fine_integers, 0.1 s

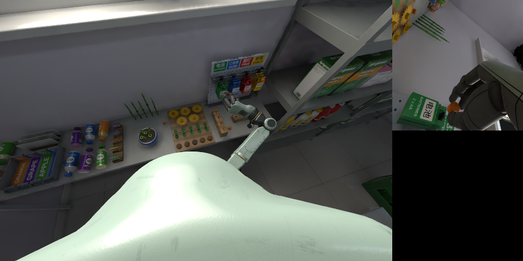R 613 -273 1059, 99 13 4, -14 96 26, 14, tips 20 39 148, 31 74 150, 7 71 148, -14 52 67. Base. Camera 96 -10 1607, 50 -7 -87, -14 -99 0
61337,-27318,105859,1022,15309,3146,1397,1967,3944,14791,3144,7366,15008,731,7137,14814,-1352,5215,6709,0,0,0

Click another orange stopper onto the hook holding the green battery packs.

62154,-27178,105896,1029,15328,3145,7,2143,5258,14412,2949,6360,14700,720,6697,14626,-1350,5223,6712,3,0,1
